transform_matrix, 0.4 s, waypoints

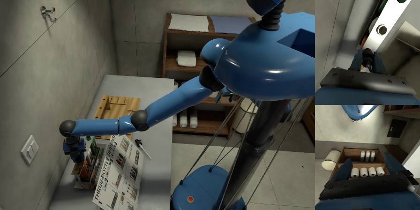R 250 -230 959, 24 -2 -97, 45 89 9, 94. L 401 743 997, 0 0 -100, -44 -90 0, 31. Base. Camera -352 888 1979, 56 -49 -67, -64 -77 2
right matrix: -0.861 0.449 0.239 0.250 0.458 0.889 -0.019 -0.230 -0.221 0.093 -0.971 0.959; gripper: 0.094
left matrix: 0.898 -0.439 0.002 0.401 -0.439 -0.898 0.003 0.743 0.000 -0.003 -1.000 0.997; gripper: 0.031
base: 0.000 0.000 0.000

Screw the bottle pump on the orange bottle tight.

left matrix: 0.947 0.320 -0.001 0.401 0.320 -0.947 0.002 0.742 -0.001 -0.002 -1.000 0.996; gripper: 0.019
